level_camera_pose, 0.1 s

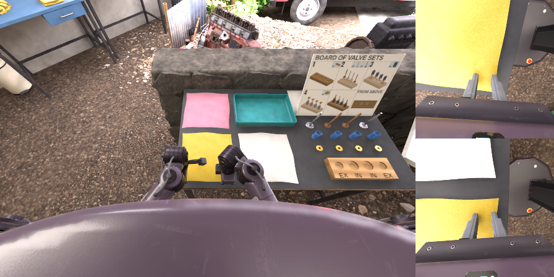R 75 695 207, 0 100 0, 0 0 -100, 25. L -105 695 212, 0 100 0, 0 0 -100, 25. Base. Head 0 60. Camera 1507, 0 87 50, 100 0 0
R519674302500600500500500400025 L474674303500600500500500400025 B500500500 E500500

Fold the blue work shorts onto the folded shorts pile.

R519674302500600500500500400023 L474674303500600500500500400022
